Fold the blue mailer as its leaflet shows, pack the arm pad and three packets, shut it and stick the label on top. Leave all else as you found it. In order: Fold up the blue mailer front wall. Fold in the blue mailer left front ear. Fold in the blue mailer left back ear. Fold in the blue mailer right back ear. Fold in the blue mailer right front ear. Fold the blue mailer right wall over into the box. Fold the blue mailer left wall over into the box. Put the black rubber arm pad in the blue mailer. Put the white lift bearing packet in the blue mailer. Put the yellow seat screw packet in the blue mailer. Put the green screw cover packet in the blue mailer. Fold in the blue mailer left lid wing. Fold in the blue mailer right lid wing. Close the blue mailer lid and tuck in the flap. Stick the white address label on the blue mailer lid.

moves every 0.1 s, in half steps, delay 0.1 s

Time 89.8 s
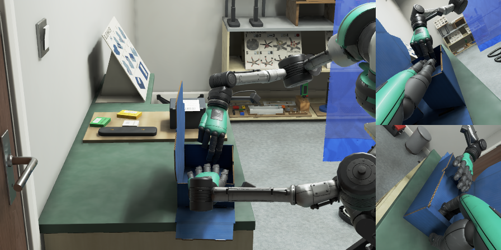C520 R519667621479598498495497400012t515533624i523560625m506560624r490543556l478541551e588627703 L519676570515588546502546411027t549394574i527357597m504347602r482355598l460378585e588633509

Rr500499505l501499503 Lt502501500
Rr500499504l500500502 L506516500l500500501
Rr500500505 L508512499l499500501
L508508499
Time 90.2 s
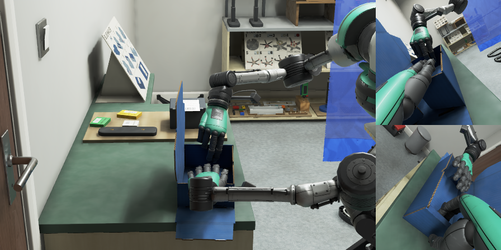C520 R519666621479598498495496400015t515532624i523561625m506561625r490540562l478540556e588627703 L519676570515588546502546411027t548394574i527357597m504347602r482355598l461377585e588633509

Rr500500506l501500501 L506502500l499500500
R500508500l501500501 L504498500t503501501
L502496499t501500501
Lt501500501
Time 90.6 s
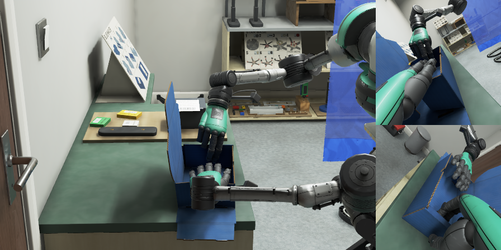C520 R518666621478598497495496400015t515532624i523561625m506561625r490540564l479540557e588627703 L520675570515588546502546411028t551395574i527357597m504347602r482355598l460377585e589633508

Rr499501504 L500498500
hold
R500510500r499501503 Lt500501500
Lt502501500
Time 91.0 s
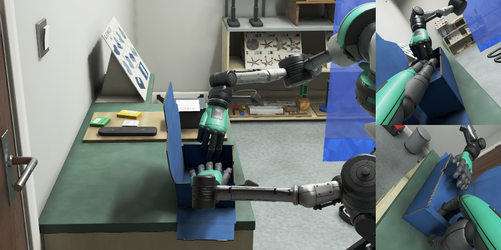C520 R518666621478598497495496400015t515532624i523561625m506561625r490540565l479540558e588627703 L520675570515588546502546411028t551395575i527357597m504347602r482355598l460377585e590633508

Lt503501500
L498502501
Rr500501502 Lt502501500
Lt501500499
Rr501501502 L497502499t501500499
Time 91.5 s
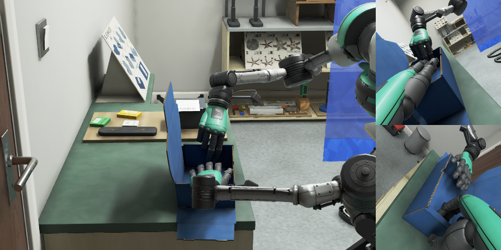C520 R518666621478598497495496400015t515532624i523561625m506561625r490540564l479540558e588627703 L520675570515588546502546411029t554396575i527357597m504347602r482355598l460377585e589633508

hold
Lt501501500
Rr500500502
R500508500
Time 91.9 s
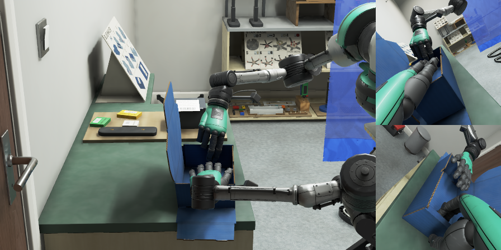C520 R518666621478598497495496400015t515532624i523561625m506561625r491541564l479540558e588627703 L520675570515588546502546411029t555396574i527357597m504347602r482355598l460377585e589633508

R500504500 Lt502501500
R500500500
R500496500 Lt496498500
R500496500r499500501 Lt501500500
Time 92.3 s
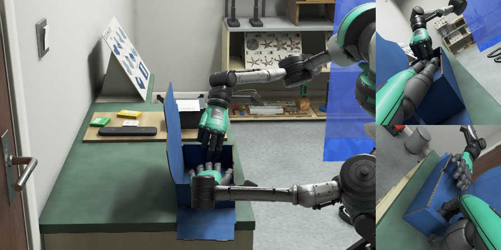C520 R519666621479598498495497400015t515532624i523561625m506561625r491541565l479540558e588627703 L520675570515588546502546411030t556397574i527357597m504347602r482355598l460377585e589633508

Lt500499500
Rr500500499 Lt499499499
Lt497499499
Lt495499500
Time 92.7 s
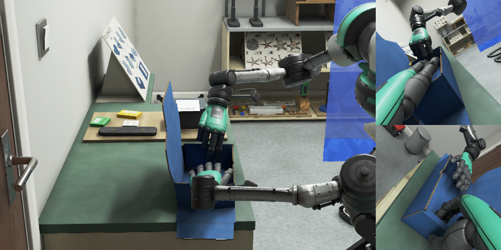C520 R519665621479598498495497400016t515531624i523562625m506562625r490541566l479540558e588626703 L520675570515588546502546411029t556396574i527357597m504347602r482355598l460377585e589633508

Ri501499500r500500499 Lt496499500
Lt500500501
R500500500 Lt500500501
Ri500498500m501499499
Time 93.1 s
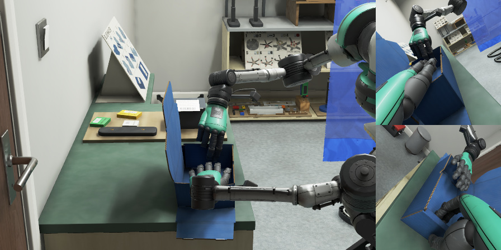C520 R519665621479598498495497400016t515531624i524562626m506562625r490541565l479540558e588626703 L520675570515588546502546411028t551395574i527357597m504347602r482355598l460377585e589633508

R503498501 Lt499500500
R505496502 Lt498499500
Rt500501500i499498499
Lt498499500
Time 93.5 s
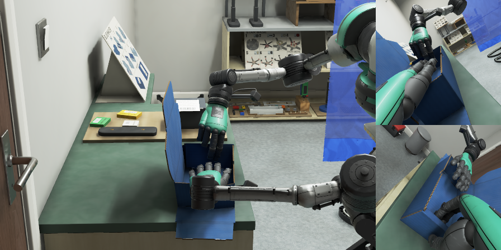C520 R519665622479598498495497400016t515531624i524562626m507562625r490541565l479540558e588626704 L520675570515588546502546411028t551395574i527357597m504347602r482355598l460377585e589633508

Rm499499500 Lt501501500
Rm499500500 Lt500501500
Lt502501500
Rt500503499 L504502500t502501500
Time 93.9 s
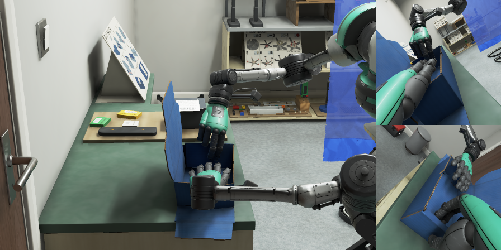C520 R519665622479598498495497400016t515530625i524562625m506562625r490541565l479540558e588626704 L520675570515588546502546411028t551395574i527357597m504347602r482355598l460377585e589633508

Lt501500500
L506502500
L506502500501500497500t499500500
Ri499497499 L506502500502500493500
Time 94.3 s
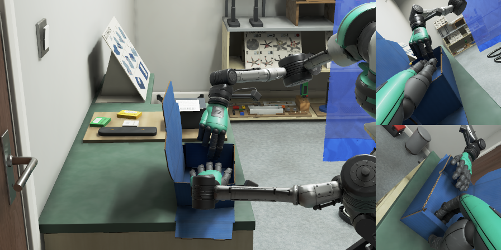C520 R519665622479598498495497400016t515531624i524562625m506562625r490541565l479540558e588626704 L520675570515588546502546411028t552395574i527357597m504347602r482355598l460377585e590633508

L507502502500500489500
Rt500503499 L507500502499500487500
L507500502500500489500t501500500
L506502500501500491500
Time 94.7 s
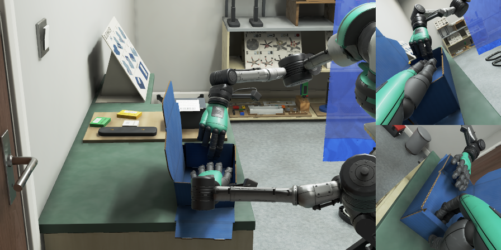C520 R519665622479598498495497400016t515531624i523562625m506562625r490541565l479540558e588626704 L522674570522586546505546411028t551395574i527357597m504347602r482355598l460377585e589633508

Ri500499500m500501501r500500502l500499502 L504502500499500492500
Rt501506499i500498500m500499500r500500501l500499501 Lt501500500
Rt501510498i500495499m500496499r500500498l500500499 Lt503501500
Rt501513497i499494498m500494498l501500497 L502504499t504501500
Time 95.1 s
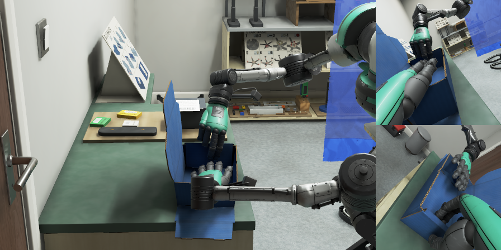C520 R519665622479598498495497400016t515531624i523562626m506562625r490541566l479539559e588626704 L523674570524586545507545411028t552395574i527357597m504347602r482355598l460377585e589632508

Rt501509497i500496498m500497498r500500497
Rt501506498i500497499m500498499r500500497l501501498
Rt500502499i500499500r500500497l500501498
Rt500501500m500500501
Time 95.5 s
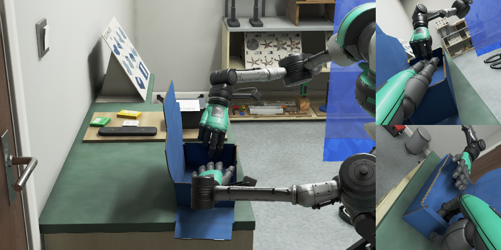C520 R519665622479598498495497400008t515536623i523559624m506559624r490540562l479539556e588626704 L523674570524586545507545411029t556396574i527357597m504347602r482355598l460377585e589632508

Rt500504499i499497499m500499500r500501498l500501499
R503500503500502500500t501510498i499495499m500496499l500501499
R506500504t501513496i499494498m500495498r500501498l500501498 Lt499500500
R505500502500502500500m500495498r499501497
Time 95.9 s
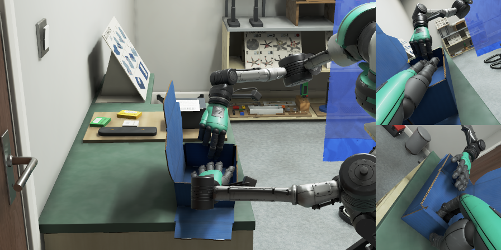C520 R520665622479598498494497400006t515537623i523558625m506558624r490541560l479541554e589626704 L523674570524586545507545411029t556396574i527357597m504347602r482355598l460377585e589632508

R502500499t501509497i499493498m500494498l500501498
Lt499499500
R498502501r500501498 Lt501500500
R498506501m499495498l500500499 Lt499500500
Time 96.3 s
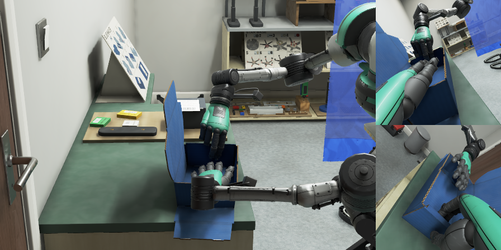C520 R520665622479598498494497400005t515538623i523558625m507558625r490542557l478542552e589626705 L523674570524586545507545411029t555396574i527357597m504347602r482355598l460377585e589632508

R500510500 L500506500t501500500
R500514500
R501520502 L500508500t501500500
R501526502
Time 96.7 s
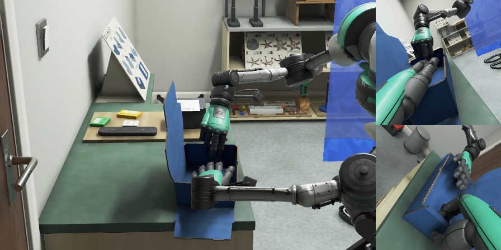C520 R520666622479598498494496400005t514537623i523557625m506557624r490543556l478542551e589627704 L523674570524586545507545411029t556396574i527357597m504347602r482355598l460377585e589632508

R498528501 L500508500
R499530503 L500510500t501501500
R499534503t502512496i500496498
R500536504 Lt500500501
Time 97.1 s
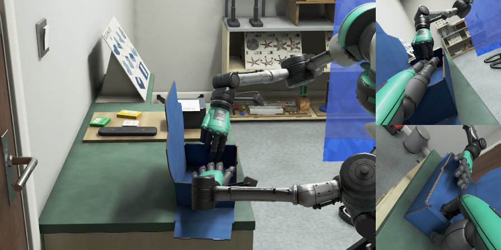C520 R520667622477597497494496400005t514536623i523556624m506556624r490543555l478542551e590627704 L523675570524586545507545411029t556396574i527357597m504347602r482355598l460377585e589632509

R501538504
hold
hold
hold
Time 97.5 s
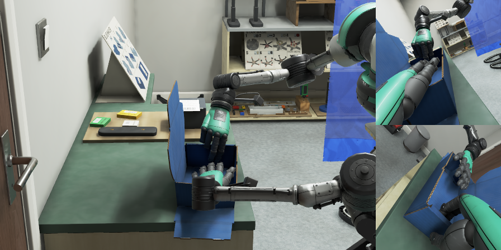C520 R520668622477597498494496400005t515536623i523556624m506556624r490543554l478542551e590627704 L523675570524586545506545411029t556396575i527357597m504347602r482355598l460377585e589633509

hold
Lt500500499
hold
hold
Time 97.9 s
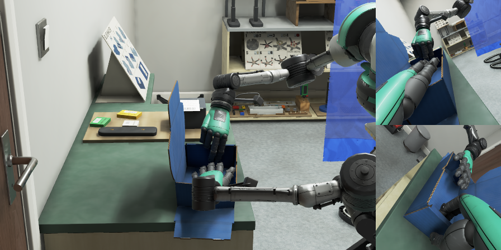C520 R520668622477597498494496400005t515536623i523556624m506556624r490543554l478542551e590627704 L523675570524586545507545411029t555396575i527357597m504347602r482355598l460377585e589633509

Lt499499500
Lt500499500
hold
Lt501500500
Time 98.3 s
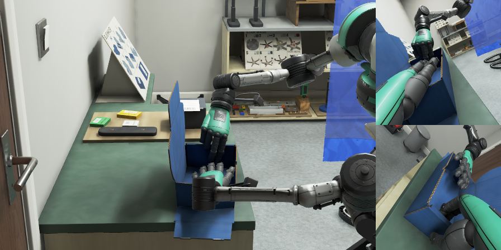C520 R520668622477597498494496400005t515536623i523556624m506556624r490543554l478542551e590627704 L523675570524586545507545411029t555396574i527357597m504347602r482355598l460377585e589633508

hold
L496506501t501501500
L497484497t502501501
L494458491501500497500t500501501
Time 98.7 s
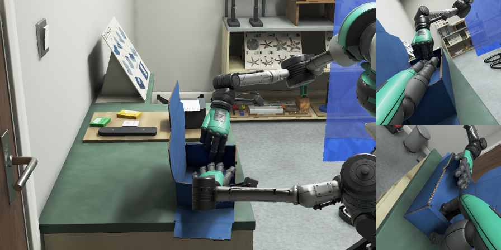C520 R520668622477597498494496400005t515536623i523556624m506556624r490543554l478542551e590628704 L523674570524586545507545411029t556396574i527357597m504347602r482355598l460377585e589632508

L485440467503502507500
L476438439503502518500t499499500e503468469
L468446418501502525500e502466467
L464458409503502529500e501470474
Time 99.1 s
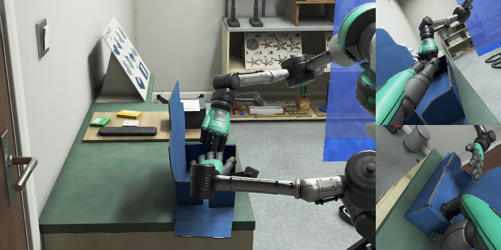C520 R520668622477597498494496400005t515536623i523556624m506556624r490543554l478542550e590627704 L520662560516587546502547411030t556397575i527357597m504347602r482355598l460377585e590626502

L466470414503502529500
L468472424501502525500
L476480443501502519500
L480486460501500513500
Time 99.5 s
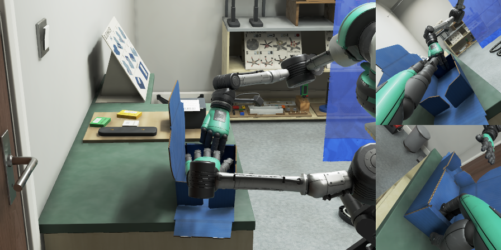C520 R520668622477597498494496400005t515536623i523556624m506556624r490543554l478542550e590627704 L513655542499588548491547412029t556396574i527357597m504347602r482355598l460377585e589622499

L488494479498500507500
L493500492499500503500
hold
hold
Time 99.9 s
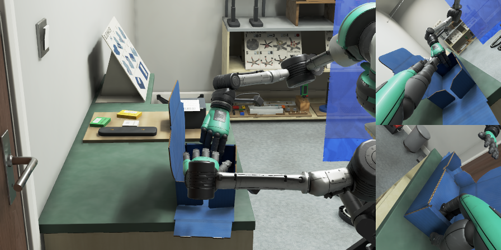C520 R520668622477597498494496400005t515536623i523556624m506556624r490543554l478542550e590627704 L511653538494588548488547412029t556396574i527357597m504347602r482355598l460377585e589621498

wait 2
L494504502
hold
L494504502
hold
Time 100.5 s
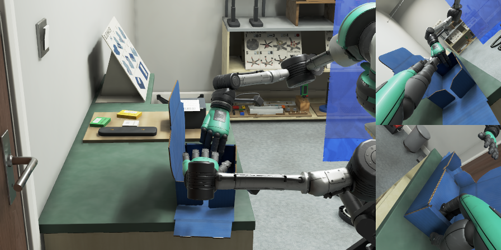C520 R520668622477597498494496400005t515536623i523556624m506556624r490543554l478542550e590627704 L511653538494588548488547412029t556396574i527357597m504347602r482355598l460377585e589621499

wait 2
Lt507505503i500503504m500501501
Lt521527517i499513513m501510509r501515512l501504505
Lt517557535i498523520m502522517r503560522l504529518
Lt489582546i497531522m502537520r507596496l513569509
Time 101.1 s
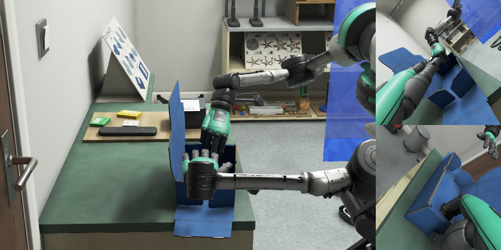C520 R520668622477597498494496400005t515536623i523556624m506556624r490543554l478542550e590627704 L511653538494588548488547412036t570409583i526364605m504353608r483364605l460379588e589621499

Lt443591534i498522514m501536514r507585456l517577476
Lt447563517i499516508m501525507r502546449l512553458
Lt461536501r501510472l508517468
Lt486514497r501500492l504501489
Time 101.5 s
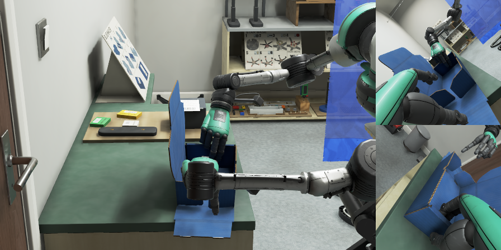C520 R520668622477597498494496400005t515536623i523556624m506556624r490543554l478542550e590627704 L511653538494588548488547412096t525504626i524392623m506392625r489460571l477461568e589621499

L496502500t493500500i500503501m500502500r500500496l502499495
L497512493503500503500t496491500i500507501m500507499l501499496
L499524486505500507500t498487501i500511501m500512500
L499538477508502510500t499488500i500513500m500512500
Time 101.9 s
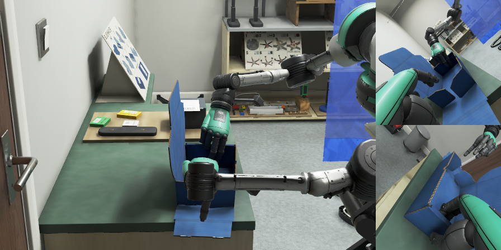C520 R520668622477597498494496400005t515536623i523556624m506556624r490543554l478542550e590627704 L511654538493587548487547413096t516507624i524397625m507396625r490460566l479461561e589622499

L499548470511502513500t500491500i500512500m500512500
L499554475511502513500t500496500i500505500m500505500
L499558481508502510500t500497500i500504500m500505500
L499560492507502506500t500494500i500503500
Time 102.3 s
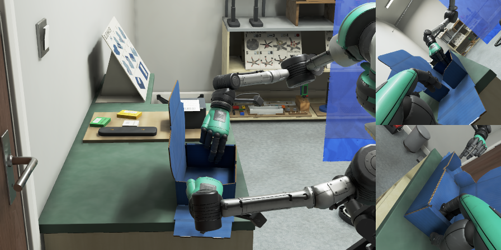C520 R520668622477597498494496400005t515536623i523556624m506556624r490543554l478542550e590627704 L512665532486582556481553417068t515494625i524411625m506410625r490460566l478461560e589625502

L500558504506502504500t500500499i500501500m500501500
L500544515503500503500t500495500i500503500m500503500
L499526524t500502500i500501500m500501500
R501534504 L498510527i500501500
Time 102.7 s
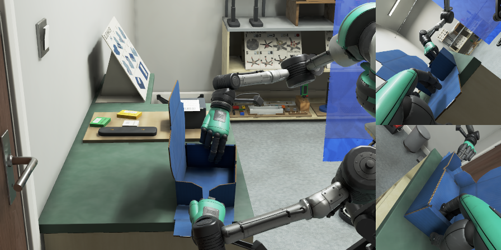C520 R520668622477597498494496400005t515536623i523556624m506556624r490543554l478542550e590627704 L512675534483579559479556420062t515491624i524414625m506413625r490460566l478461560e587628506

L499498524i500499500
L498484516499500498500e511498485
L497474508499500496500
L495464504500500494500
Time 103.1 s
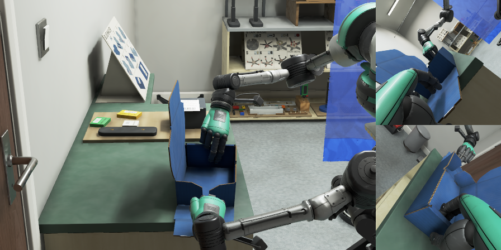C520 R520668622477597498494496400005t515536623i523556624m506556624r490543554l478542550e590627704 L512673538484579559479555420064t515493624i524414625m506413625r490460566l478461560e589629504

L493458505501500491500
L494452511498500490500
L495450519496500491500
L496450527493500494500
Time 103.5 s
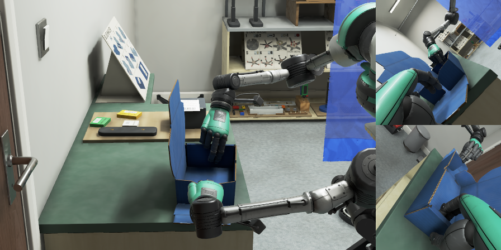C520 R520668622477597498494496400005t515536623i523556624m506556624r490543554l478542550e590627704 L512663540489581558483555419065t515493624i524414625m506413625r490460566l478461560e590626501

L497450536489498498500t500499500
L498452544486496501500
L499454552484498502500t499497500
L500462556481498501500e499482487
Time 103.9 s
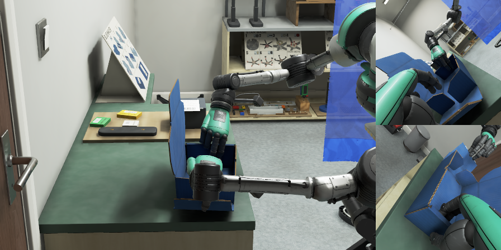C520 R520668622477597498494496400005t515536623i523556624m506556624r490543553l478542550e590627704 L512653546488585551485549414066t515495624i524414625m506413625r490460566l478461560e592625498

L500468560481496501500e496480491
L501476564479496502500t500497500
L503482568479496502500
L502490572483496500500
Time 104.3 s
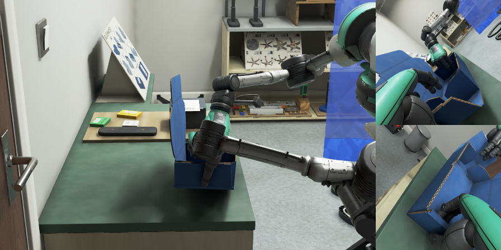C520 R520670622478597498493497400005t514534624i523555623m506554623r490543553l478542551e590628704 L513645559486593534487532406071t514499624i524414625m506413625r490460566l478461560e591620497

L503500574487498501500t501488501
Ri500500501 L504508571491500499500t502484501
Ri500500501 L505510569496500500500t503478501
L504512550497500499500t503482500
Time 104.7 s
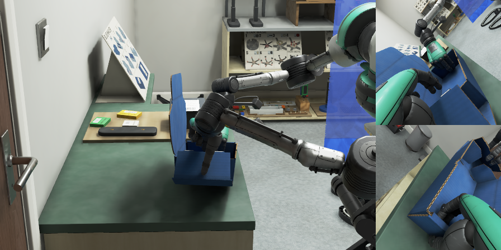C520 R520671623479598499494498400008t514530625i523553623m506553623r490544555l478542551e590628704 L514644573485596523489521403069t513498624i524414625m506413625r490460566l478461560e586620501

L503512535500500500500t503488499
L499506496
L494500451t501503500
L491492416504500499500t499508501
